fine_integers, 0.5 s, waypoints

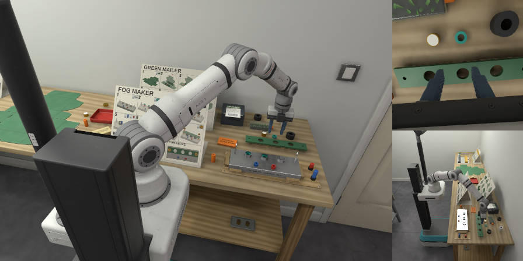R 593 -444 71, 0 0 -100, 0 -100 0, 44. Base. Camera -433 -248 734, 81 15 -57, 20 -98 3
59258,-44397,7075,-31391,24,76,4428,0,0,0

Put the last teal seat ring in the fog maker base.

63863,-45793,6198,-31425,26,-36,4428,16,-1,1
